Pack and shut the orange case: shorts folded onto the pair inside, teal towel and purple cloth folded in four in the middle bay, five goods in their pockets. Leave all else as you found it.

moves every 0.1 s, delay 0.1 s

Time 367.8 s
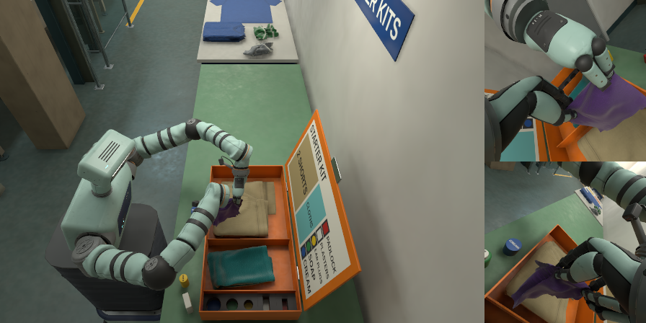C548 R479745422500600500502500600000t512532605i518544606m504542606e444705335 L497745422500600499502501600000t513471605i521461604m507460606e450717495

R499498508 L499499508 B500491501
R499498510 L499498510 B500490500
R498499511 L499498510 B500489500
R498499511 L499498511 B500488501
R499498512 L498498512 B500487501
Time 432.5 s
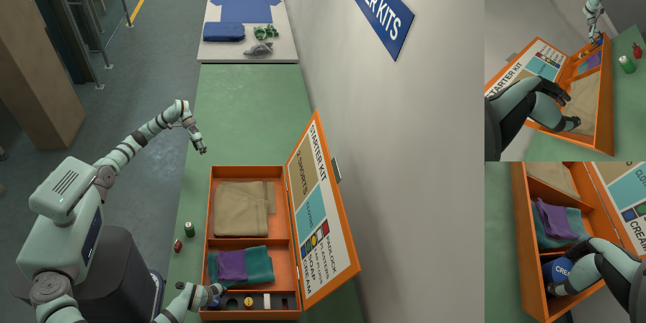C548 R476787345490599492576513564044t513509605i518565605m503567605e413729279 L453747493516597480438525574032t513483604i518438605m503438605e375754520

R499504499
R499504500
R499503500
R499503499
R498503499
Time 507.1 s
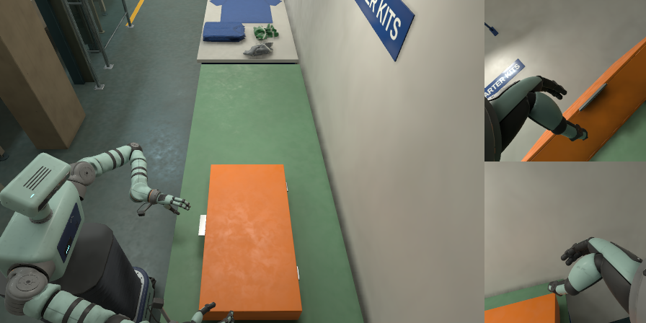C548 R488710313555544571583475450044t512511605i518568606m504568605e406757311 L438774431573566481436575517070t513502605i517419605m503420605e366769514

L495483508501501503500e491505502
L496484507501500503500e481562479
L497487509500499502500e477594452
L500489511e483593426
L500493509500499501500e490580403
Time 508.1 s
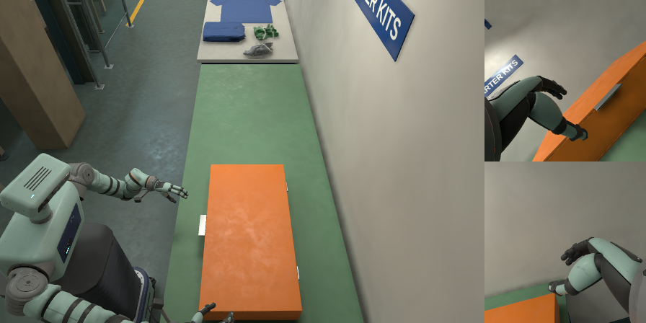C548 R488710312555544571583475450044t512511605i518568606m504568605e406757311 L435764439568571482431570518070t513502605i517419605m503420605e356808480

hold
hold
hold
hold
hold
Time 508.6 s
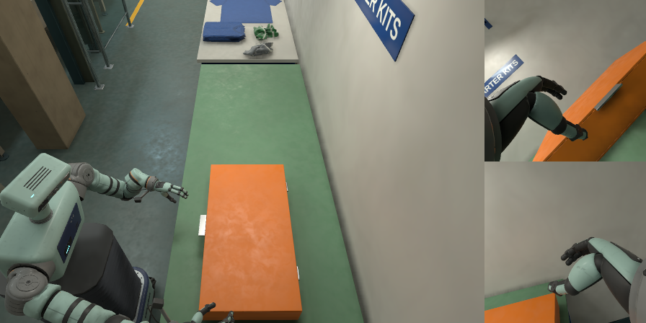C548 R488710312555544571583475450044t512511605i518568606m504568605e406757311 L435764439568571482431570517070t513502605i517419605m503420605e356808480

hold
hold
hold
hold
hold
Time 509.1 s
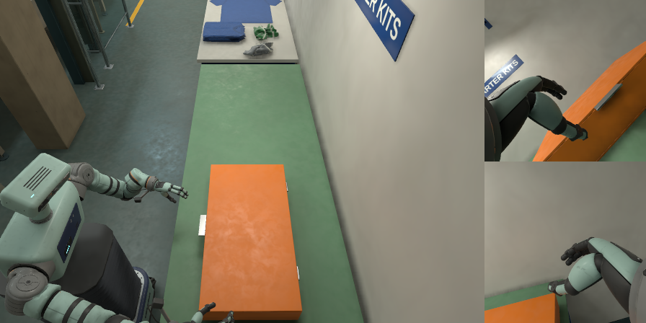C548 R488710312555544570583475450044t512511605i518568606m504568605e406757311 L435764439568571482431570517070t513502605i517419605m503420605e356808480

done
